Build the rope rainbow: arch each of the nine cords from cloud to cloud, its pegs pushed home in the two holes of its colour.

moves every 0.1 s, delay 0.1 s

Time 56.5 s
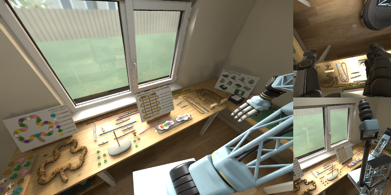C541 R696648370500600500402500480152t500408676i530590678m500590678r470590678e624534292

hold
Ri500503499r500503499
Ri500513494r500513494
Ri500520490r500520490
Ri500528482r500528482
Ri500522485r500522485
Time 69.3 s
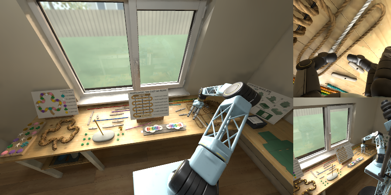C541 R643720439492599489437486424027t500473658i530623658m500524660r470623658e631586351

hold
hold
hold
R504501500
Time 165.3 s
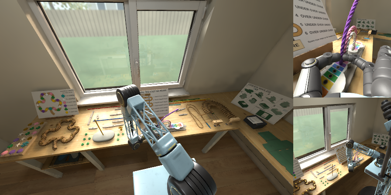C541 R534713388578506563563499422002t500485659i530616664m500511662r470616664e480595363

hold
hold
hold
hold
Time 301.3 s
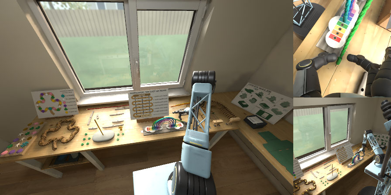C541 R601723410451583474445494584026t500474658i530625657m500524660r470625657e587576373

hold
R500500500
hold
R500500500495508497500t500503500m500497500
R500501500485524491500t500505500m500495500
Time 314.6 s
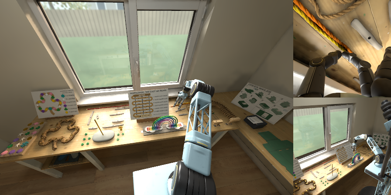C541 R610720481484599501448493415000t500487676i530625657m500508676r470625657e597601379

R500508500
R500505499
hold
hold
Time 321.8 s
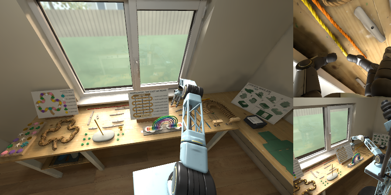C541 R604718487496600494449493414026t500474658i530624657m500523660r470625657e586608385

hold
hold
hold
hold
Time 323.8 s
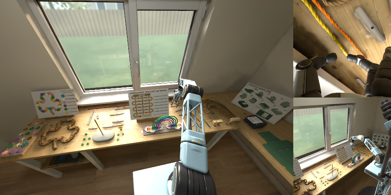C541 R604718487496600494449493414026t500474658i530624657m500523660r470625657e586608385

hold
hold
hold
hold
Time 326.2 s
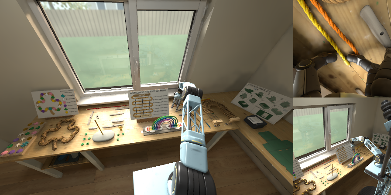C541 R605728486497600494454494412025t500475657i530625657m500523660r470625657e587612386

hold
Rt500504501m500496501
Rt500503501m500496501
Rt500503501m500495500
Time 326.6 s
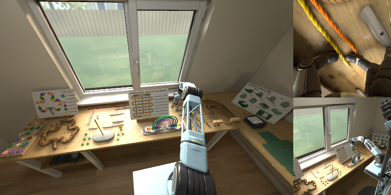C541 R605728486497600494454494412018t500478657i530625657m500519660r470625657e587613386

Rm500495500
Rt500503501m500495500
Rt500503500m500495500
Rt500504500m500494499
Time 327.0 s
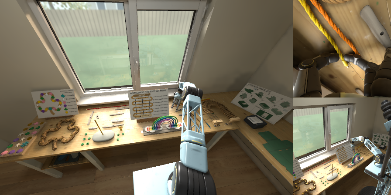C541 R605728486497600494454494412011t500481658i530625657m500515661r470625657e587613386

Rt500504500m500494499
Rt500504500m500494499
Rt500502499i500499501m500495497r500499501
Rt500509495i500494505m500485491r500496503
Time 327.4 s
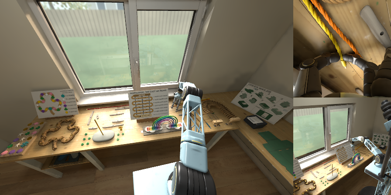C541 R605728486497600494454494412007t500482658i530625657m500512661r470625657e587613386

Rt500515492i500493506m500476484r500493506
Rt500516491i500493506m500474482r500493506
Rt500516491i500492506r500492506
R499499499i500492506m500476483r500492506
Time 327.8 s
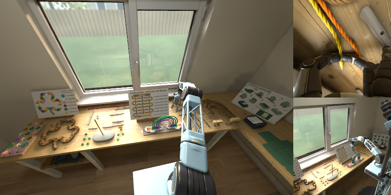C541 R605728486497600494454493412001t500484657i530619662m500509660r470618662e587613386

R499496499i500492506m500476483r500492506
R500489500t500515491i500492505r500492505
R500481500i500492505m500475483r500492505
R500474500i500492505r500493504
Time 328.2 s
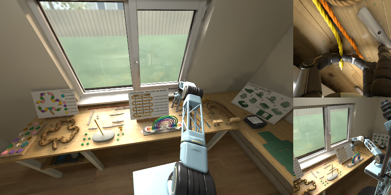C541 R605725485497600494454493412000t500485657i530609669m500509660r470608670e586611385

R500472500t500515491i500492505r500492504
R500476500t500516491i500492505
R500484499r500494503
R500492500m500475482r500494503
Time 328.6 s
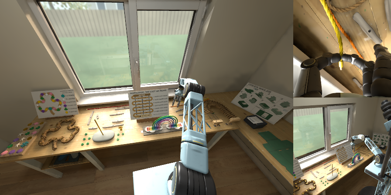C541 R605715486497600494454493412000t500485657i530600674m500508660r470600674e586604384

hold
Rt500516490
hold
hold
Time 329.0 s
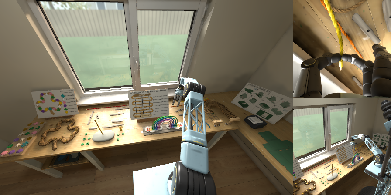C541 R605714485497600494454493412000t500485657i530598675m500508660r470595676e586603384

hold
hold
hold
R498491500499499499500
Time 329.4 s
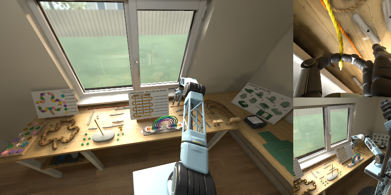C541 R605714486497600494454493412000t500486657i530598675m500508660r470595676e586603384

R497481501499498497500
R494465503499497495500
R492452504498496493500e478478499
R490439505498495492500
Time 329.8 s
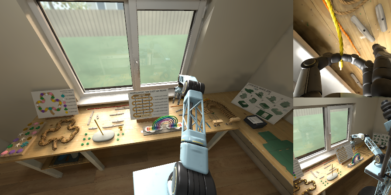C541 R604703486502600493456494410000t500486657i530598675m500508660r470595676e584599383

R488433504497495490500
R488431502497495489500
R487431501497495488500
R487430499497495487500
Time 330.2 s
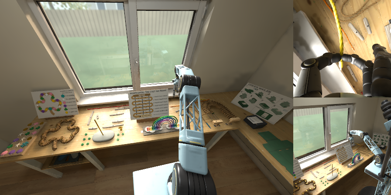C541 R599675488517598491463497407000t500486657i530598675m500508660r470595676e573587382

R486430498497495487500
R485431497496495487500
R484432495496495486500
R482433491496495486500
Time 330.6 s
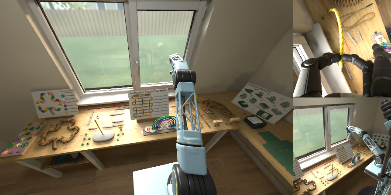C541 R594646486535593489470500405000t500486657i530598675m500508660r470595676e562578379

R481436486496495487500
R482444479497495489500
R484452474497494492500
R486460470498494494500
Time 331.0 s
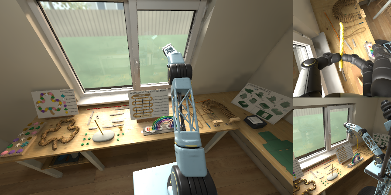C541 R586621479551586489478501402000t500486658i530598675m500508660r470595676e551566373

R488471467499494496500m500474482
R488479466499495497500
R488481464499494498500
R488487461499494499500
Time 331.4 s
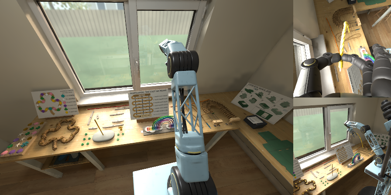C541 R581609466556582493487501401000t500485658i530598675m500508660r470595676e546546357

R488492457499493499500
R486496455499492500500e493465451
R484503452499491500500e495467449
R482510449500491500500
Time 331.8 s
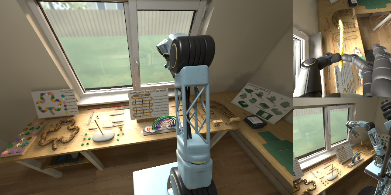C541 R576606447558582500499500400000t500485658i530598675m500508660r470595676e543530337

R482517449500490499500
R481523451499489498500
R480528457499489496500
R481530462500490494500
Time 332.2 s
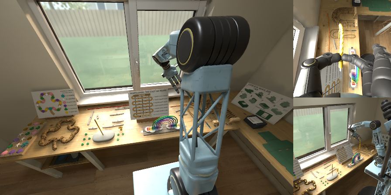C541 R569614426559580510515500401000t500485658i530598675m500508660r470595676e543518315

R481533466501489492500
R480535467502489489500
R478535468503490488500
R476536469503491488500
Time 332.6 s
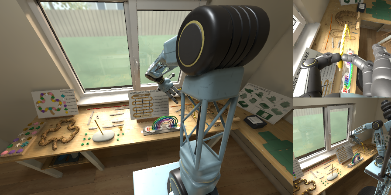C541 R561629412567570522531500405000t500485658i530598675m500508660r470595676e540514305

R474539472503494487500
R472542475504497486500
R469542481505499487500
R470539485505501488500
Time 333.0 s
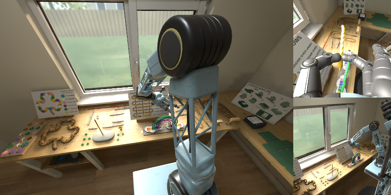C541 R549645400577555532539499408000t500485658i530598675m500508660r470595676e531517310

R472537487504502488500
R474537488504502488500
R475537488504502488500
R477536489504502489500
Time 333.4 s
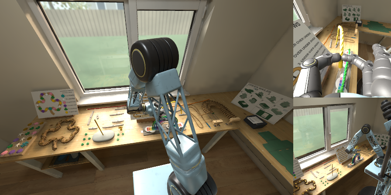C541 R538661395586538534537499407000t500485658i530598675m500508660r470595676e512530326

R478536490504502489500
R479536490504502489500
R480537491504501489500
R482537492504501489500
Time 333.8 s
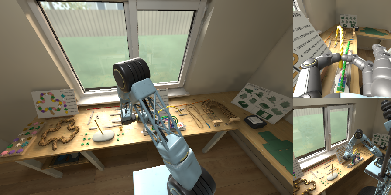C541 R528676390592522533534499406000t500485658i530598675m500508660r470595676e492549338

R484538492504501489500
R486538493504501491500
R488537494503501494500
R491533496502500496500
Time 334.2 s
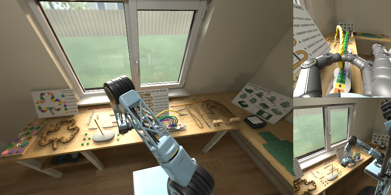C541 R522692387594506532532500405000t500485658i530598675m500508660r470595676e475572345

R495528497
R497520498
R499513499500500500500
R500508500
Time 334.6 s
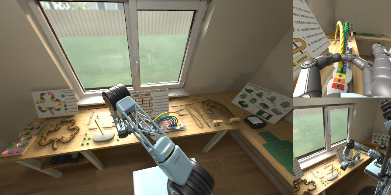C541 R519703386595503532532500405000t500485658i530598675m500508660r470595676e467587348

hold
R500500500
hold
hold
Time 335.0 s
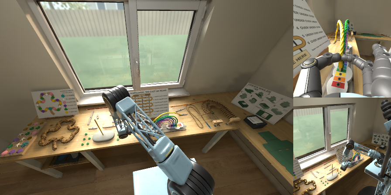C541 R519704386595503532532500405000t500485658i530598675m500508660r470595676e467588348

hold
R498504499
R497507498499500501500
R499508498
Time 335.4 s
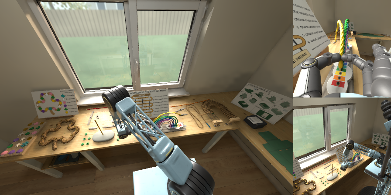C541 R519705386595503532532500405000t500485658i530598675m500508660r470595676e467589348

R502506500
R504505501
R504504502
R503504501
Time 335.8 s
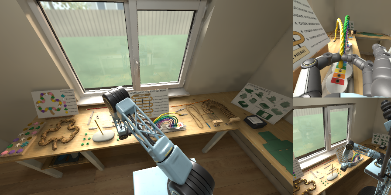C541 R520707386595504532532500405000t500485658i530598675m500508660r470595676e467591349

R503504501
hold
R502502500
R501504500
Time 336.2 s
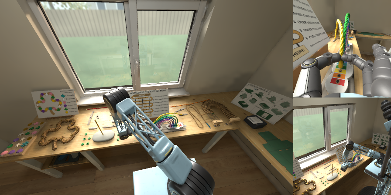C541 R520709386595504532532500405000t500485658i530598675m500508660r470595676e467592350

R501505500
R501504500
hold
hold
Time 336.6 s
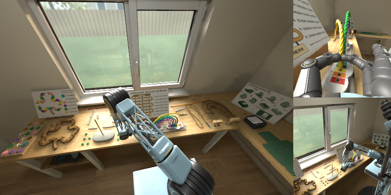C541 R520710386595504532532500405000t500485658i530598675m500508660r470595676e466593350

hold
hold
R500501499t500517490
hold
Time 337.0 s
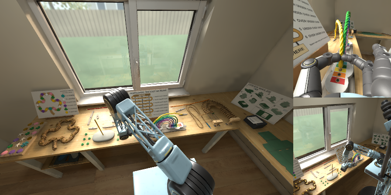C541 R520710386595504532532500405000t500485658i530598675m500508660r470595676e466593350

R498501499
R497501499500500501500
R496501498t500517489
R495500497500500501500m500474481
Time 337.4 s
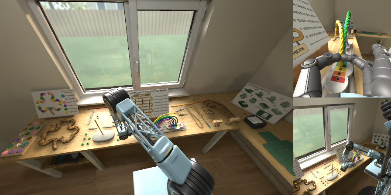C541 R519710386595505532532500405000t500486658i530598675m500508660r470595676e466593350

R494501498
R495502498499500501500
R497503498
R498504499500500501500
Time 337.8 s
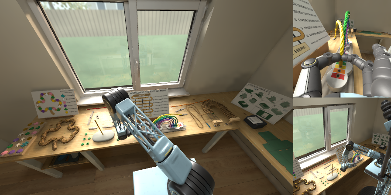C541 R517710385595506532532500405000t500486658i530598675m500508660r470595676e466592349

R498507499
R499508500
R499508500m500474482
R500509500t500514491i500501499m500477485r500501499
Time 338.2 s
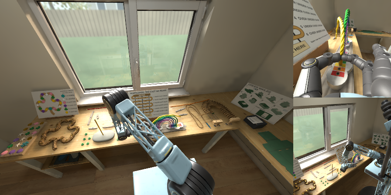C541 R517712385595506532532501405000t500486658i530598675m500508660r470595676e465593349

R499509499t500512493i500502498m500481488r500503498
R499507499t500510494i500503498m500484490r500506497
Rt500508495i500505497m500487492r500508496
Rt500506496i500507496m500490494r500510495
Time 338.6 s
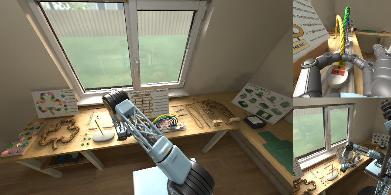C541 R517713385595506532532501405001t500485659i530601673m500509662r470600674e465595350

Rt500505497i500510494m500492495r500511494
Ri500510494r500510494
Ri500509494m500491495r500508494
Ri500506496r500506496
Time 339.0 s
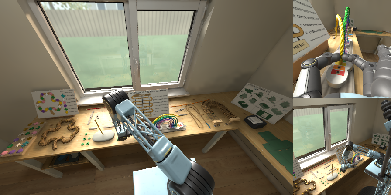C541 R517713385595506532532501405003t500484659i530611668m500510662r470611668e465595350

Ri500504497r500504497
Rt500503497i500504497m500495496r500504497
R500504500t500496499i500506495m500504498r500506495
R500503500t500491498i500509493m500512498r500509493
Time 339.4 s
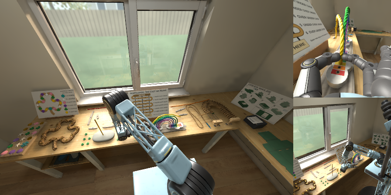C541 R517713385595506532532501405003t500483659i530616664m500510662r470616664e465595350

R500502499t500490499m500514499r500508494
R499499499t500491499
R499497499t500496500i500501499
R497497499
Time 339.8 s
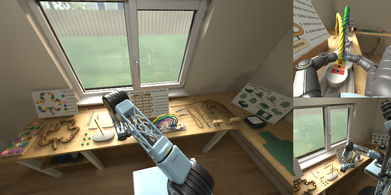C541 R517713384594507532532500405026t500474658i530625657m500523660r470625657e465594349

R495496498
R493491494i500502498
R493484491500501500500
R498473487499504502500
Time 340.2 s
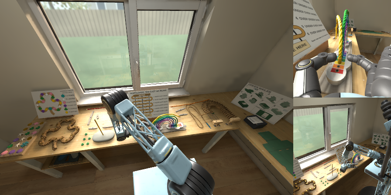C541 R514710382594507532532500405027t500473658i530623659m500524660r470625657e465593348

R506463483499509504500
R514459482498515508500
R518459484498519511500
R522461487498523514500
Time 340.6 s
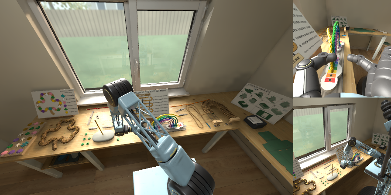C541 R518695375597516517518500402027t500473658i530623659m500524660r470625657e472576346

R525464490499526516500
R528466493500529518500
R530469496502530520500
R532473498504530521500e565455488
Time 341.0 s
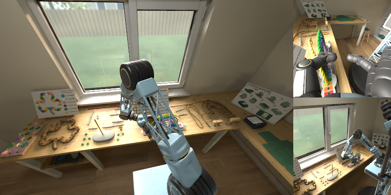C541 R528681370590539482481499402027t500473658i530623659m500524660r470625657e496553345

R533475500506530520500e561460484
R535478503508532519500e560465483
R538482505510533518500
R542486509510535516500
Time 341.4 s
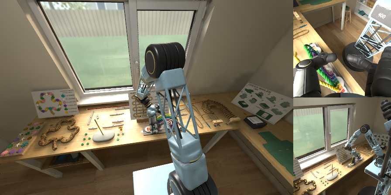C541 R542671370560565453441497419027t500473658i530623659m500524660r470625657e522535339

R544489513509537513500
R548495520508539509500
R552501525505542506500
R554508530503544505500
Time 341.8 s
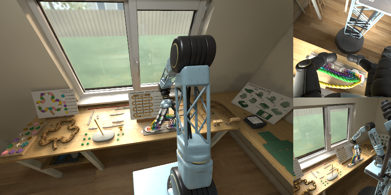C541 R559668376518579441408492461027t500473658i530623659m500524660r470625657e544529337

R555515535501544504500
R553521538501543503500
R549527541501541502500e544536534
R545531542501538502500
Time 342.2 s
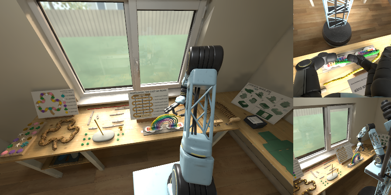C541 R580675392476579444404488524027t500473658i530623659m500524660r470625657e563540349

R541535543502536502500
R537538542502534502500
R533539542502531502500
R528540541502526501500
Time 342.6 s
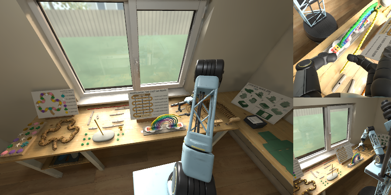C541 R596689411450579464428485568027t500473658i530623659m500524660r470625657e581556362

R522539537502520500500
R516535531502514500500e517534515
R509529525502508500500e510529513
R505522517
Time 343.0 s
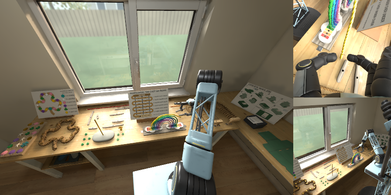C541 R605704426442578479448484584027t500473658i530623659m500524660r470625657e592573369

R502515510
R500508505
R499503502
hold
